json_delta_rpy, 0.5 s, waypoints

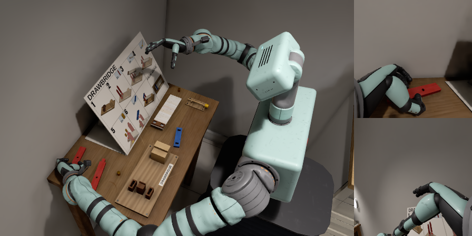R 497 -91 1148, 2 98 -18, 93 5 36, 81, tips 13 -10 103, 18 89 104, 3 90 105. L 684 237 818, 15 -77 -61, -98 -18 0, 22, tips 14 -15 90, 13 -64 91, 5 -36 63. Base. Camera 169 662 1842, 19 -60 -78, -91 -40 8

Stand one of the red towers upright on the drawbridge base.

{"right": {"position": {"x": -0.2, "y": 0.0, "z": 0.1}}, "left": {"position": {"x": -2.3, "y": 0.3, "z": -11.9}, "thumb": {"thumb_x": 0.0, "thumb_y": 0.1, "thumb_z": 0.0}, "index": {"index_x": -0.1, "index_y": 0.7, "index_z": 0.4}, "middle": {"middle_x": 0.0, "middle_y": -0.2, "middle_z": 0.5}}, "base": {"forward": -0.1, "left": 0.1, "turn_left": 0.0}}
